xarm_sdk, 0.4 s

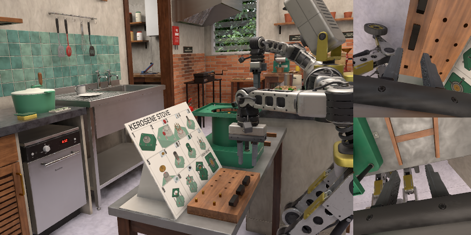R 356 -211 1042, 0 0 -100, 2 -100 0, 45. L 257 388 863, 0 0 -100, 100 1 0, 32. Base. Camera 34 1324 1207, 44 -87 -20, -90 -44 -4
right.set_servo_cartesian([356.1, -211.4, 1042.2, 179.8, 0.0, 1.1])
right.set_gripper_position(345)
left.set_servo_cartesian([257.0, 387.8, 863.3, -179.9, 0.1, 90.5])
left.set_gripper_position(248)
base.move(0.0, 0.0, 0.0)

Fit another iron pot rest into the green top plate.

right.set_servo_cartesian([356.2, -211.5, 1041.5, 179.8, 0.1, 1.1])
left.set_servo_cartesian([256.3, 388.3, 803.5, -180.0, 0.0, 90.6])
